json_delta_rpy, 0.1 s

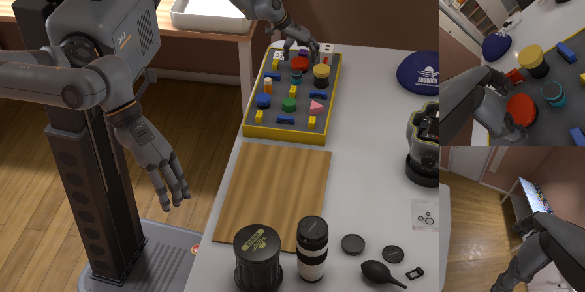R 420 -477 600, -1 0 -100, 87 -50 -1, 96, tips 17 -13 122, 29 106 123, 6 107 125, -18 107 121. L 387 622 101, -1 0 -100, -97 -26 1, 75, tips 16 -1 124, 28 -92 125, 6 -92 125, -13 -40 67. Base. Camera 894 -1243 1517, -30 66 -69, 93 35 -7

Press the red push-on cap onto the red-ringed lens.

{"left": {"position": {"x": -0.1, "y": 0.0, "z": -4.1}}}
